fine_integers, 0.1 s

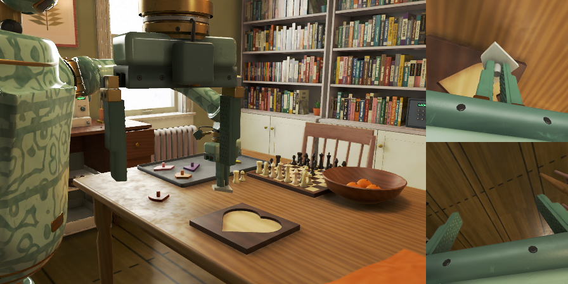R 444 -367 329, 0 -1 -100, 87 50 -1, 110. L 516 304 93, 0 0 -100, 70 71 0, 10. Base. Camera 476 -729 420, 1 98 -20, 100 -1 1
44364,-36663,32858,15685,27211,-117,11000,51585,30377,9337,11870,29061,-43,1038,0,0,0

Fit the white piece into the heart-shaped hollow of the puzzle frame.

44355,-36654,32863,15684,27211,-112,11000,51862,28650,9308,9479,29922,-107,0,-15,-4,0
